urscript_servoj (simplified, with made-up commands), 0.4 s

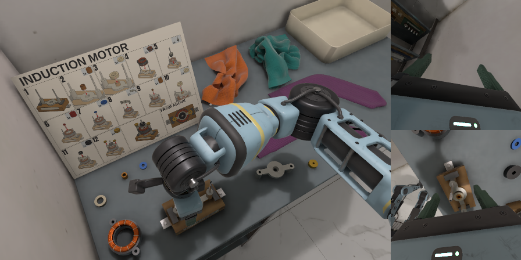R joints 80 63 -52 112 -102 100 13, 456 -350 905, 1 1 -100, 50 -86 0, 82. L joints -37 7 -8 127 -1 -25 0, 172 197 652, 63 -16 -76, 18 98 -6, 110. Torso joints 415. Base. Camera 400 -170 1507, 8 -54 -84, -99 -15 0
right: servoj([1.3958, 1.0928, -0.9036, 1.9564, -1.7886, 1.7511, 0.2215])
right: rq_move(66)
left: servoj([-0.6371, 0.1177, -0.1471, 2.2204, -0.0232, -0.4308, 0.0028])
left: rq_move(0)
set_torso([0.415])
set_base([0.000, 0.000, 0.0000])

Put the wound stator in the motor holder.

right: servoj([1.4719, 0.8894, -0.9236, 1.7634, -1.8638, 1.8154, 0.5107])
right: rq_move(27)
